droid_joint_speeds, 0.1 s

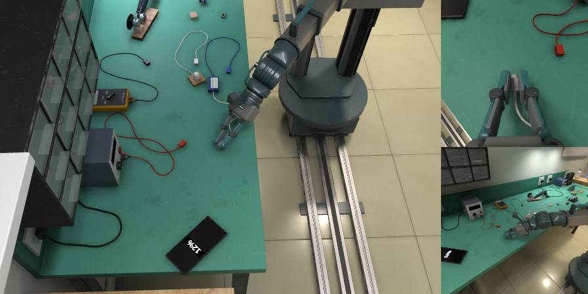R joints 35 84 107 103 -16 -31 -161, 729 -512 36, 58 -58 -58, -70 -71 0, 12. Torso joints 573. Base. Camera 1440 -525 1074, -55 1 -83, 2 100 0

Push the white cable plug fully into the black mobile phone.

[-0.17, 0.03, 0.075, 0.075, -0.22, -0.08, 0.28, 1.00, 0.000, 0.000, 0.000, 0.00]
